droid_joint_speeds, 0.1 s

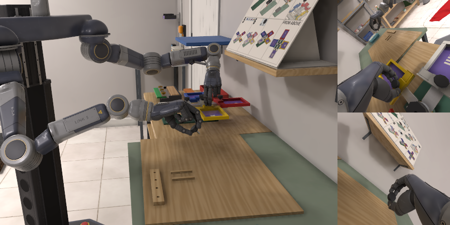R joints 23 43 -63 89 9 -31 22, 631 36 162, 63 29 -72, 56 47 68, 18, tips 14 29 124, 24 62 125, 6 62 125, -10 43 56, -22 42 51. L joints 68 74 -61 46 96 -101 -91, 469 496 107, 0 0 -100, -36 93 0, 21, tips 15 -28 125, 24 -64 126, 6 -63 126, -9 -40 58, -22 -40 52. Torso joints 535. Base. Camera 1069 -808 517, -50 81 -31, 85 52 -2

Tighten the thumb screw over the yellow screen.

[0.00, 0.00, 0.00, 0.00, 0.00, 0.00, 0.00, 0.96, 0.017, 0.001, -0.001, 0.000, 0.000, 0.000, -0.011, -0.006, -0.008, 0.000, 0.000, 0.000, 0.000, 0.000, 0.000, 0.54, -0.35, 0.08, 0.99, -0.36, 0.73, 1.61, 0.71, 0.000, 0.022, 0.000, 0.001, -0.018, 0.000, 0.000, -0.024, 0.001, 0.003, 0.003, 0.012, -0.002, 0.003, 0.010, 0.001, 0.000, 0.000, 0.00]
